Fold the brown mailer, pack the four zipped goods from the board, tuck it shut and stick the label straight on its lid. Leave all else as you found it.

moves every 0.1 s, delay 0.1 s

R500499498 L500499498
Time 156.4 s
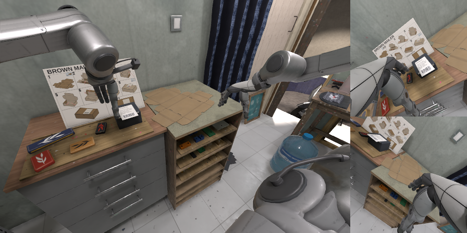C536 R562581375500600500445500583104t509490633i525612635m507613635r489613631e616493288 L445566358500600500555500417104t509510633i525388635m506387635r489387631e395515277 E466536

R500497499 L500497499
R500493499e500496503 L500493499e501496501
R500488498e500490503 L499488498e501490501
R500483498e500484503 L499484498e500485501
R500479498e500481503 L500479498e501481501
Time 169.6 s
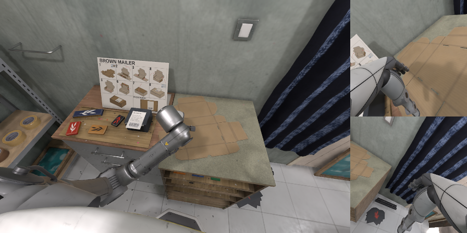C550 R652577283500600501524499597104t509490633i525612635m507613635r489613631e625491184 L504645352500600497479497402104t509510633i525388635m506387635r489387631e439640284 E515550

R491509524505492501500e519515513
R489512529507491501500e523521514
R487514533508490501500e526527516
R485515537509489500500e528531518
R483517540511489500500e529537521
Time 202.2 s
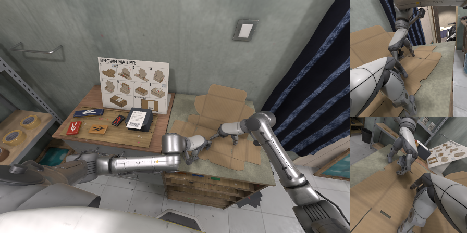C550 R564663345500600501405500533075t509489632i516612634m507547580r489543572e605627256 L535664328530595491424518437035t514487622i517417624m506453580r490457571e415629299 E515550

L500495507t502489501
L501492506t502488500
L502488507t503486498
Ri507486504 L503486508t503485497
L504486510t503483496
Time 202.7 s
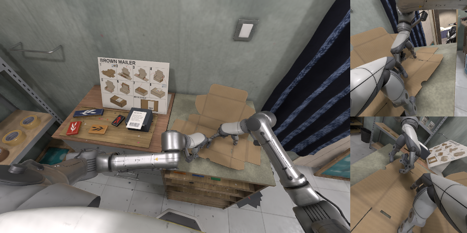C550 R564663344500600501406500533075t509489632i515612634m507547580r489543572e606627255 L535660329530595491424519438037t513488625i517417624m506453580r490457571e415628300 E515550

Ri508486504 L503490508t503482496
Lt504480496
Ri509486504 Lt504480495
L503498503t504479495
Lt504479495
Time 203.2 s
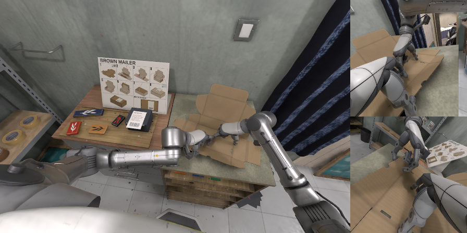C550 R564663345500600501406500534075t509489632i515612634m507547580r489543572e606627255 L535657330530595491424519438035t514486623i517417624m506453580r490457571e415626303 E515550

Lt504480496
Ri510486504 L504498505501500500500t503481497
L504493509501498501500t503482497
L505489514501496503500t503483497
L505489517500493505500
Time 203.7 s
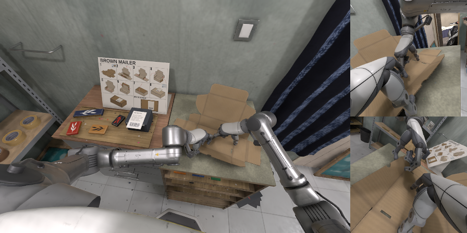C550 R564663345500600502406500534075t509489632i515612634m507547580r489543572e606627255 L536655332529595492425517436033t514485622i517417624m506453580r490457571e416626304 E515550

Ri511486504 L506491519500490506500t503485498
L506493519501488506500t502487499
L506496518500486507500
L507498518500485507500t501492501e528501507
L507500518499485507500
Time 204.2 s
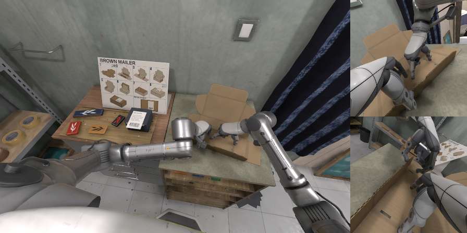C550 R564663344500600501406500534075t509489632i517612634m507547580r489543572e605627255 L537651340519598496439509421025t515476620i517417624m506453580r490457571e426626308 E515550

L506501518499485507500t501496501
L505503517499486506500t501497500
L503505517500488505500t500498500
L501507516502491503500t500499500
L499508515504496500500
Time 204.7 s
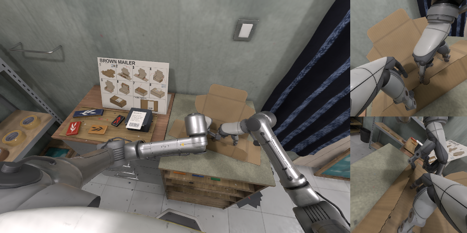C550 R563663344500600501406500534075t509489632i518612634m507547580r489543572e605627255 L539653350509600498460502408025t515476622i517417624m506453580r490457571e440627310 E515550

Ri508485504 L499509514506499498500t500501500
L499509511508500497500
Ri507485504 L500509508510500496500t500501500
L500511508511500495500e491505492
L500510507508500497500
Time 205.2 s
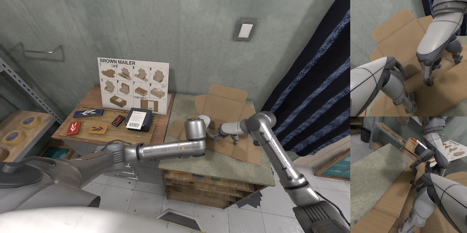C550 R564663345500600501406500534075t509489632i517612634m507547580r489543572e605627255 L540656355514598511461515409029t515481621i517417624m506453580r490457571e439628308 E515550

Ri507485504 L497505501498500501500
L495501496490501505500t501495503
L494496489489505507500t500496503
L494493483492509506500t500498503
Ri506485504 L492493479496512504500
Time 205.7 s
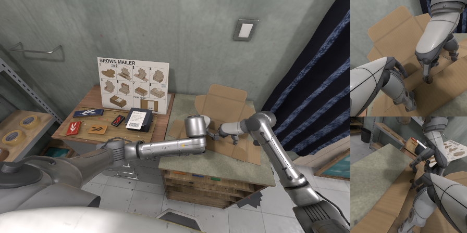C550 R563663344500600501406500533075t509489632i518612634m507547580r489543572e605627255 L538654351507600501455504411027t515478623i517417624m506453580r490457571e438626310 E515550

L491493478500515501500t500500501
Ri505485504 L491492480504517498500e473494503
L490491482505517496500t500501500
L487490484505517495500t500501499
Ri504485503 L481491485505517495500t499505503i500497503
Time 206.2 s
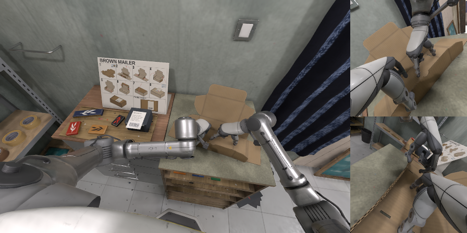C550 R563663344500600501406500533074t509489632i518612634m507547580r489543572e605627255 L534650342510599504434509425028t515479624i517417624m506453580r490457571e428624311 E515550

L466494488504517497500t498508505i499494506
L453497491503516498500t497513509i500494508
R500513495i503485504 L447498493503516498500i500495507e433467493
L447499492503516498500t499505504i500495505e434460492
L447499492503516499500t500502501
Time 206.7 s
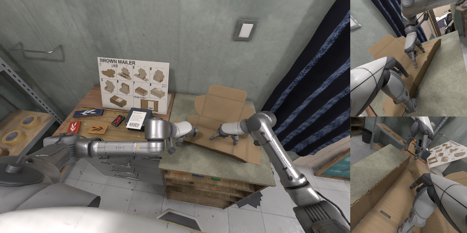C550 R564663344500600501405500532075t509489632i518612634m507547580r489543572e606626255 L513648337517598508416518449045t512492632i516409633m506453580r490457571e400614308 E515550

L454499493502514499500t500499500
L473500496501508499500
Ri503486503
L500500500
Lt500501500
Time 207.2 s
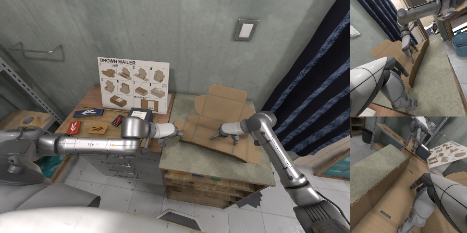C550 R564663344500600501405500532075t509489632i517612634m507547580r489543572e606626255 L498648335520598508409521463045t512491633i516406635m506453580r490457571e380598304 E515550

hold
hold
hold
Ri503486504
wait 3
Ri503486503
hold
hold
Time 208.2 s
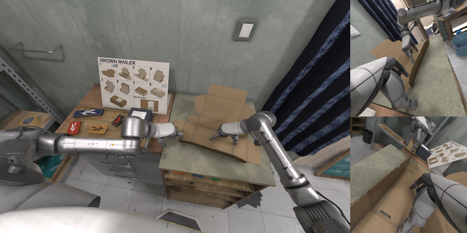C550 R564663344500600501405500532075t509489632i517612634m507547580r489543572e606626255 L498648335519598508409521463046t512492633i516406635m506453580r490457571e380598304 E515550

Le502507495
L501500500e505521484
Le509533474
Le513537470
Ri502486504 Le517538469
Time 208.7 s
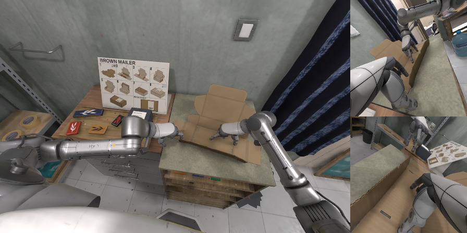C550 R564663344500600501405500532075t509489632i517612634m507547580r489543572e606626255 L498648335520598508409521463046t512492633i516406635m506453580r490457571e381606298 E515550

Le522539467
Le527539466
Le528533470
Le518519482
L501500500500500501500
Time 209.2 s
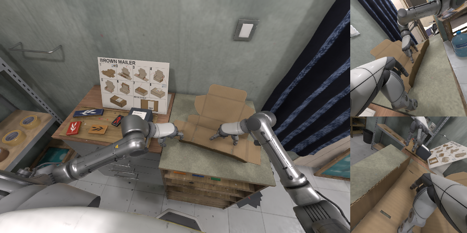C550 R564663344500600501405500531074t509489632i516612634m507547580r489543572e606626255 L498648335520598508409521463046t512492633i516406635m506453580r490457571e392625281 E515550

hold
hold
hold
L502515499500499500500
Ri503486503 L503529500500497500500
